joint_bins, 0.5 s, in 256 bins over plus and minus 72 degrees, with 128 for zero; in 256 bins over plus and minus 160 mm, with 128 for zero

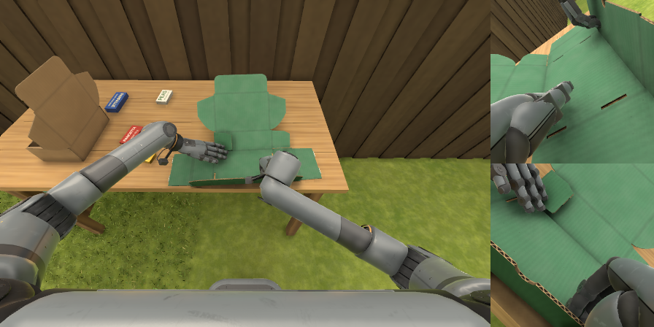R joints 16 32 -51 115 5 -78 54, 486 -74 40, -7 -4 -100, 99 12 -8, 0, tips 17 39 121, 24 55 122, 6 55 122, -13 52 120. L joints 33 45 -42 81 90 -56 -56, 585 174 0, 1 -8 -100, -28 96 -8, 26, tips 58 -103 74, 33 -140 100, 6 -151 104, -22 -144 97. Torso joints 678. Base. Head 0 54. Camera 121 0 643, 59 0 -81, 0 -100 0

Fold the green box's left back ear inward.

128 128 128 128 128 128 128 0 128 129 128 128 128 129 128 128 129 128 128 128 113 145 139 141 140 121 114 70 128 128 128 128 125 125 128 128 129 128 128 128 128 128 128 128 128 128
